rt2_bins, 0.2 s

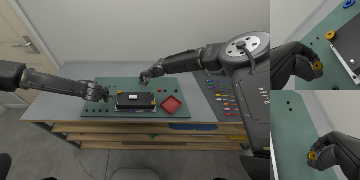R 623 -61 74, -1 -1 -100, 80 61 -1, 19, tips 12 24 104, 20 55 105, 5 56 105, -8 36 47, -19 35 42. L 494 168 70, 0 1 -100, -100 -8 0, 19, tips 12 -22 104, 20 -54 106, 5 -54 105, -9 -36 47, -19 -35 42. Base. Head 0 49. Camera 133 1 562, 66 0 -75, 0 -100 0

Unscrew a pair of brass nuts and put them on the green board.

0 128 128 115 128 127 90 242 128 128 128 128 128 128 128 128 128 128 128 128 128 128 128 128 128 115 127 128 94 243 128 128 128 128 128 128 128 128 128 128 128 128 128 128 128 128 128 128 128 128
